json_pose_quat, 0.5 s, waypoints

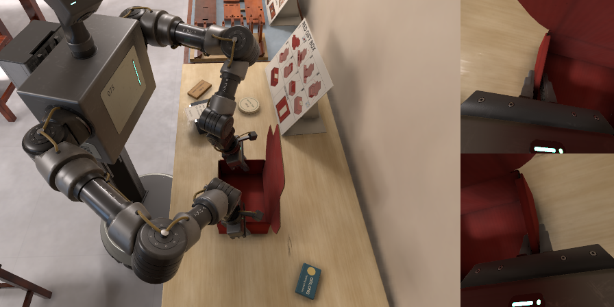R 551 -202 26, 36 8 -93, 23 -97 1, 9. L 500 32 48, 41 10 -90, 24 -97 0, 13. Base. Camera 595 -601 1028, -14 56 -82, 97 23 0
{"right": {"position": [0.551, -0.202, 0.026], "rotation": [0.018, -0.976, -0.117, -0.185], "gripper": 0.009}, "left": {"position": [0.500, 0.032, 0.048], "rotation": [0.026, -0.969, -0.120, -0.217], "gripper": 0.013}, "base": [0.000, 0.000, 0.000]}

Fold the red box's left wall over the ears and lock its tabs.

{"right": {"position": [0.552, -0.200, 0.019], "rotation": [0.021, -0.974, -0.118, -0.193]}, "left": {"position": [0.499, 0.034, 0.027], "rotation": [0.025, -0.969, -0.121, -0.214], "gripper": 0.009}, "base": [0.000, 0.000, -0.001]}
